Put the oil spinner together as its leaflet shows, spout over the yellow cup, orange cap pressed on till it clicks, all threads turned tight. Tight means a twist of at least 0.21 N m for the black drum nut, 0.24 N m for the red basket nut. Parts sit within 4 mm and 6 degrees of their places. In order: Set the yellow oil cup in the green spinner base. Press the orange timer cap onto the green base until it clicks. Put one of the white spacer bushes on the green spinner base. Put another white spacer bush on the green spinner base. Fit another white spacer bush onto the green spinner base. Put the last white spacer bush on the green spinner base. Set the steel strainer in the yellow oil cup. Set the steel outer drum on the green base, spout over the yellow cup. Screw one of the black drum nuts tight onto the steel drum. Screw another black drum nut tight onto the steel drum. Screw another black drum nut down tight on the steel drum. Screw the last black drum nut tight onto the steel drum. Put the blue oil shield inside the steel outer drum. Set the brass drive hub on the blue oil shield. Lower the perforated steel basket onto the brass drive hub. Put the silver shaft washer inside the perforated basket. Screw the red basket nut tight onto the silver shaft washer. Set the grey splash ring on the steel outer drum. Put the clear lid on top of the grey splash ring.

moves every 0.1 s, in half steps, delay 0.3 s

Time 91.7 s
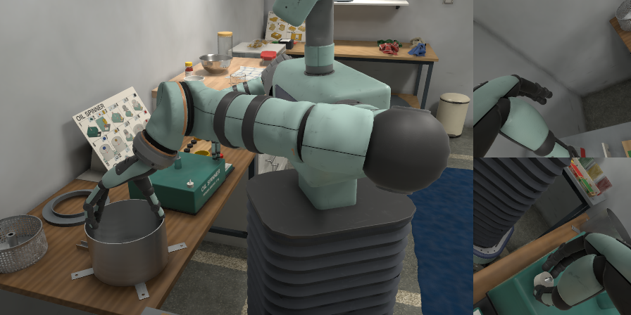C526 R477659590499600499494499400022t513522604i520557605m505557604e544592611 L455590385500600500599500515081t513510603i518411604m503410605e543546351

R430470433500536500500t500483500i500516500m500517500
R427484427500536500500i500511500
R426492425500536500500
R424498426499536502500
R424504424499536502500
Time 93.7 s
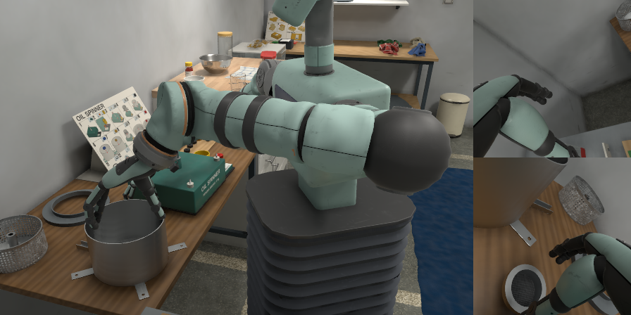C526 R420674533501600500412500453076t513494605i520583605m505583605e495618592 L455590385500600500599500515081t513510603i518411604m503410605e543546350

R500532500
R500534500
R500528500t500502500i500498500m500497500
R502526500t500504500i500495500m500495500
R502524500t500504500m500495500
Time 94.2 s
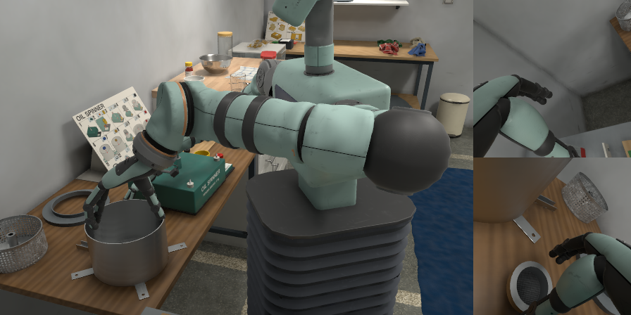C526 R420678533500600500412500453076t513494605i520583605m505583605e495620591 L455590385500600500599500515081t513510603i518411604m503410605e543546350

R502514501t500504500i500496500m500495500
Rt500503500i500496500m500495500
Rt500503500i500496500m500495500
Rt500503500i500496500m500495500
Rt500499500i500501500m501500500
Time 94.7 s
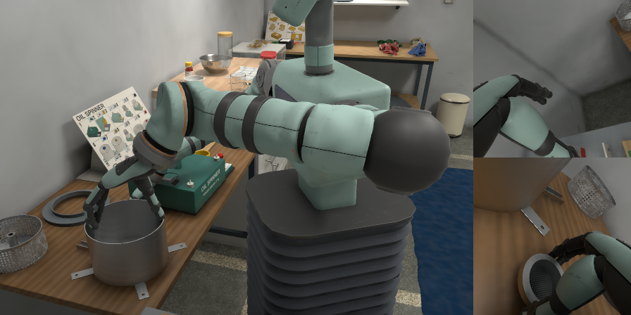C526 R419686533500600500412500453066t513499605i520578605m505578605e496623588 L455590385500600500599500515081t513510603i518411604m503410605e543546351

Rt500504500i500499500m500499500
R502492500t500508501i500498500m500497500
R502474500500502500500i500497500
R500450500i500496500
R501426504500504500500t500506500m500496499
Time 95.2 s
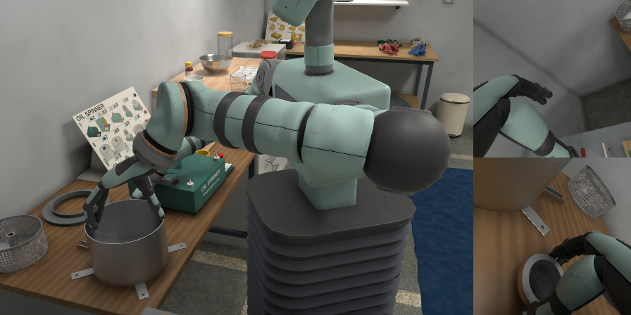C526 R419685533500600500412500453062t513500605i520575605m505575605e496623588 L455590385500600500599500515081t513510603i518411604m503410605e543546351

R502408510500506500500
R506402523500506500500m500496500
R508406541500506500500
R510420559498506499500
R510432576500506498500
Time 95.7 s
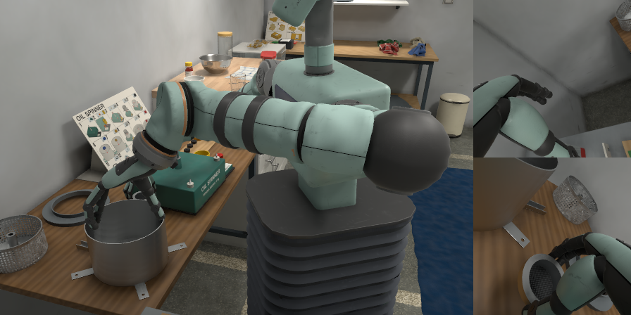C526 R420668535500600500410500456061t513501605i520574605m505574605e495616593 L455590385500600500599500515081t513510603i518411604m503410605e543546351

R513448587500506500500e537428542
R515462595500506500500e544434537
R516474599500506500500
R516484599500506500500
R518488599500506500500
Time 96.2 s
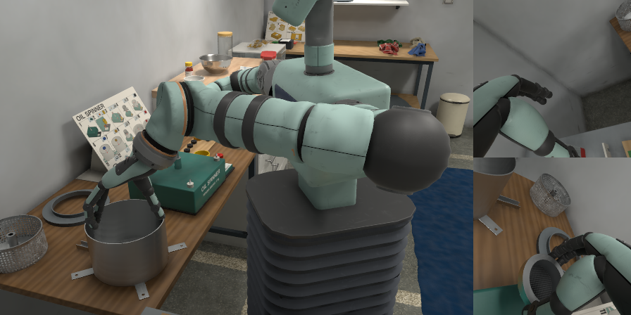C526 R422649554500600500408500461061t513501605i520574605m505574605e501597606 L455590385500600500599500515081t513510603i518411604m503410605e543546351

R522492600502506500500e543458514
R537494594502506500500e552476512
R552494586500506500500e564488511
R563496581500506500500e576500508
R570500576501506498500e579512503
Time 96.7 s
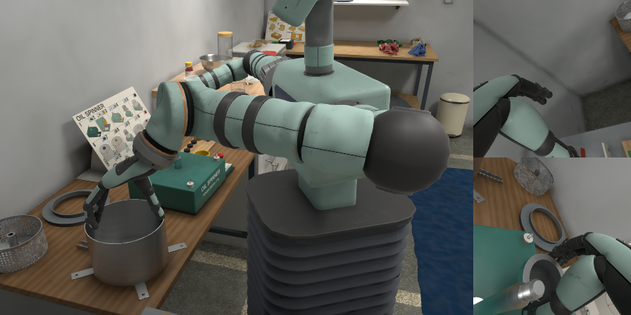C526 R428646581500600499406500466061t513501605i520574605m505574605e514581612 L455590385500600500599500515081t513510603i518411604m503410605e543546351

R573504573501506498500e580516499
R573510573502506500500
R571518571502506500500
R568528568500506498500
R560546559500506498500
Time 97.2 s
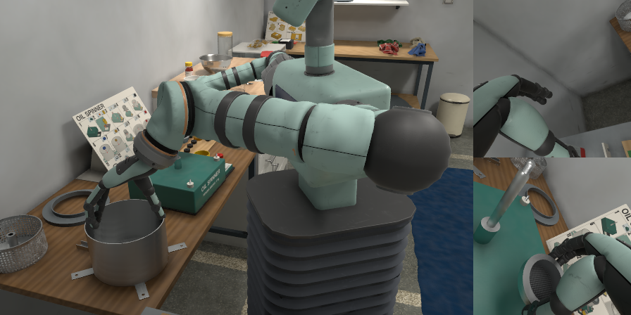C526 R445647603500600499404499472061t513501605i520574605m505574605e535582614 L455590385500600500599500515081t513510603i518411604m503410605e543546351

R548558546502506500500
R529556526502504500500
R511544510
R502524501500502500500
hold
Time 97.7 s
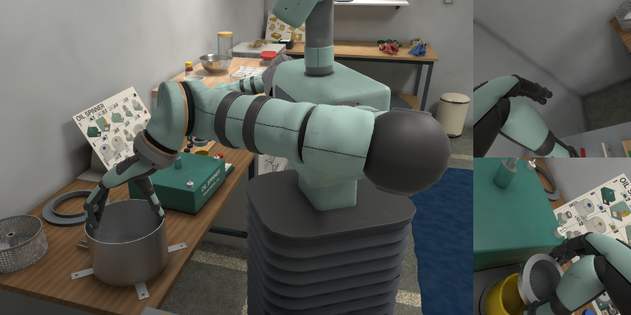C526 R461659619500600499403500477061t513501605i520574605m505574605e549591610 L455590385500600500599500515081t513510603i518411604m503410605e543546351

hold
hold
Rt501507500
hold
R500498498502500500500
R498502499504500499500
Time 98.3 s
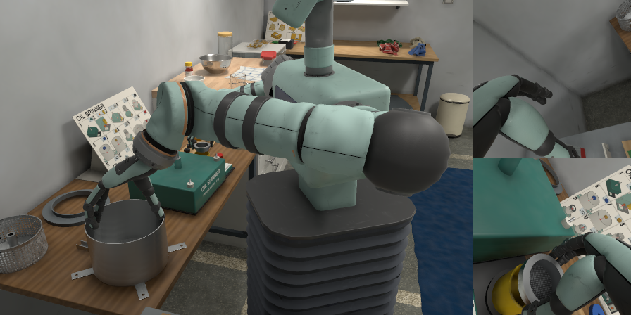C526 R461664620500600499402500478061t513501605i520574605m505574605e549596609 L455590385500600500599500515081t513510603i518411604m503410605e543546351

R498506499504500501500
R500508498
R500508498
R502506500502500500500
R502508500
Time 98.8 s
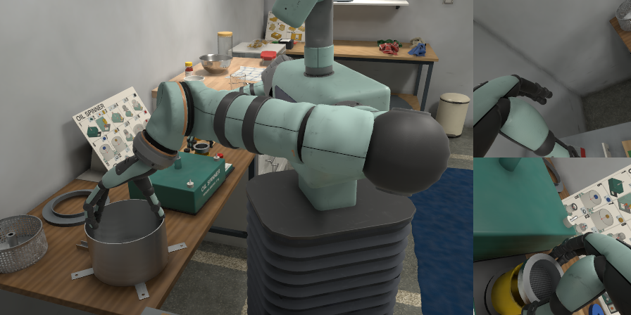C526 R460665620500600502402500478061t513501604i520574605m505574605e549596609 L455590385500600500599500515081t513510603i518411604m503410605e543546351

R502508500
R502508500
R502508500
R502506500
R502506500
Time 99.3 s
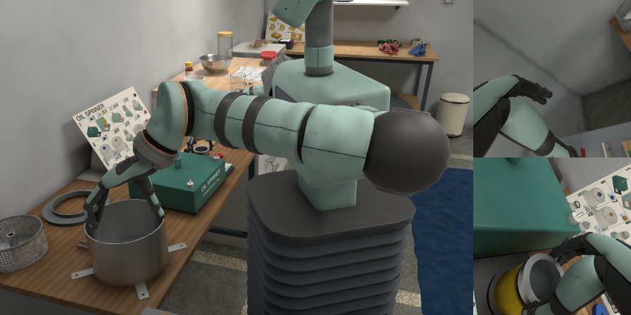C526 R460668620500600503402501478061t513501604i520574605m505574605e548598608 L455590385500600500599500515081t513510603i518411604m503410605e543546351

R501504498
R501500498
hold
hold
Rt500505501i500498501m500498500
